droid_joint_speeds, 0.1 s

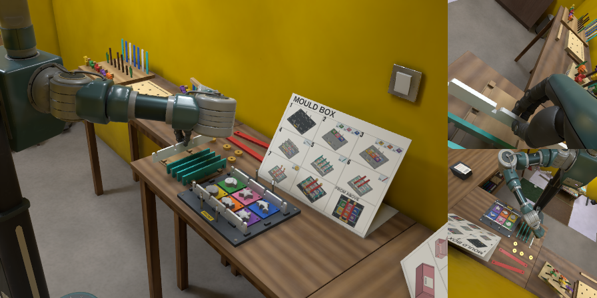R joints 80 59 -99 103 107 -44 -44, 491 -137 86, 0 0 -100, 24 97 0, 1, tips 15 38 124, 24 53 125, 7 54 125, -10 41 57, -21 41 52. Torso joints 705. Base. Camera -521 -1031 833, 71 50 -50, 59 -81 2

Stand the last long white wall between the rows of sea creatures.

[0.17, 0.69, -0.02, 0.40, -0.41, 0.08, 1.09, 1.00, 0.000, 0.000, 0.000, 0.000, 0.000, 0.000, 0.000, 0.000, 0.000, 0.000, 0.000, 0.000, 0.000, 0.000, 0.000, 0.000, 0.000, 0.000, 0.00]
